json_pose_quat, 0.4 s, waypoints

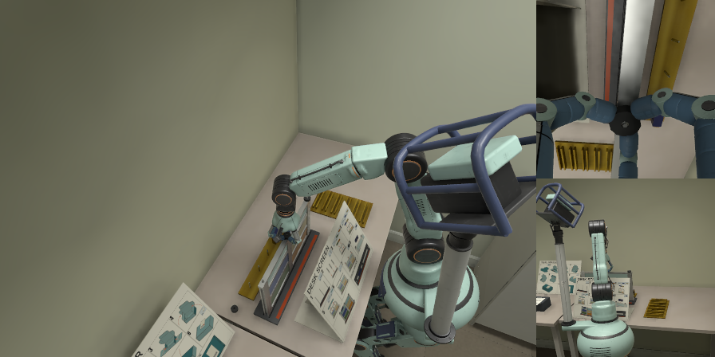R 411 59 245, 1 0 -100, 82 -57 1, 20, tips 0 -18 131, 17 4 131, -14 12 131. Base. Camera 213 721 1266, 24 -65 -72, -96 -27 -8
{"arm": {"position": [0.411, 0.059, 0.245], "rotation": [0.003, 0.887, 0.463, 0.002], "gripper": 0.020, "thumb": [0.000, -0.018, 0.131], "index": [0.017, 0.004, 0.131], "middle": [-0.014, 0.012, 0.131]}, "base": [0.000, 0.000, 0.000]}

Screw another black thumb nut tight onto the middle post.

{"arm": {"rotation": [0.003, 0.880, 0.474, 0.002], "gripper": 0.005, "thumb": [0.000, -0.010, 0.126], "index": [0.001, 0.006, 0.123], "middle": [-0.005, -0.002, 0.122]}}
